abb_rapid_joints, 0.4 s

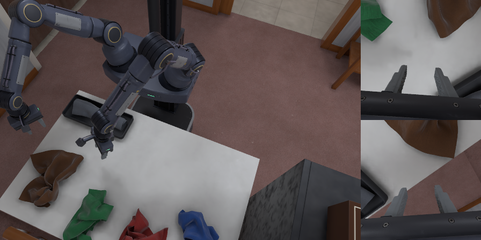R joints 16 42 11 79 -31 61 -50, 549 -311 919, 0 0 -100, 84 -54 0, 50. L joints -30 50 -12 90 -7 34 -10, 535 -9 910, 21 -18 -96, -61 -79 2, 51. Torso joints 528. Base. Camera 799 403 1940, -45 -13 -88, -36 93 5
T_ROB_R: MoveAbsJ [16.2,41.7,10.9,78.8,-31.3,60.7,-49.7], vmax, fine, tool0;
T_ROB_R: g_MoveTo 50.2;
T_ROB_L: MoveAbsJ [-30.4,49.9,-12.0,89.6,-7.5,33.9,-10.2], vmax, fine, tool0;
T_ROB_L: g_MoveTo 51.0;
Set_torso [528.4];
Set_base [0.0,0.0,0.0];

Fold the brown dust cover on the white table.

T_ROB_R: MoveAbsJ [13.3,51.7,9.3,62.8,-29.7,65.8,-45.2], vmax, fine, tool0;
T_ROB_L: MoveAbsJ [-38.0,65.3,-16.0,66.2,-2.8,50.9,8.4], vmax, fine, tool0;
Set_base [0.0,0.1,0.0];
